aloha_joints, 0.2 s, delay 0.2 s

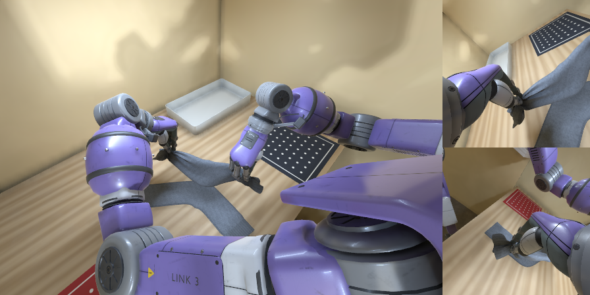R joints 77 4 -59 97 76 -89 -40, 357 139 138, 0 -1 -100, -48 88 -1, 0, tips 15 38 125, 22 52 126, 4 53 126, -13 47 122. L joints 60 47 -15 86 76 -84 -40, 538 311 139, 0 -1 -100, -63 78 0, 0, tips 15 -39 125, 22 -52 126, 2 -47 126, -13 -47 122. Torso joints 441. Base. Camera 80 335 596, 63 -27 -72, -38 -93 2
[1.047, 0.826, -0.254, 1.509, 1.331, -1.459, -0.691, 0.00, 0.015, -0.039, 0.125, 0.022, -0.052, 0.126, 0.002, -0.047, 0.126, -0.013, -0.047, 0.122, 1.339, 0.077, -1.026, 1.694, 1.335, -1.553, -0.702, 0.00, 0.015, 0.038, 0.125, 0.022, 0.052, 0.126, 0.004, 0.053, 0.126, -0.013, 0.047, 0.122, 0.441, 0.000, 0.000, 0.000]

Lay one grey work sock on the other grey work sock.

[0.986, 0.861, -0.218, 1.559, 1.288, -1.409, -0.584, 0.00, 0.020, -0.078, 0.104, 0.019, -0.029, 0.115, 0.006, -0.036, 0.118, -0.013, -0.048, 0.122, 1.335, 0.077, -1.025, 1.691, 1.319, -1.541, -0.684, 0.00, 0.020, 0.078, 0.104, 0.018, 0.029, 0.114, 0.005, 0.040, 0.119, -0.013, 0.047, 0.122, 0.441, 0.000, 0.000, 0.000]
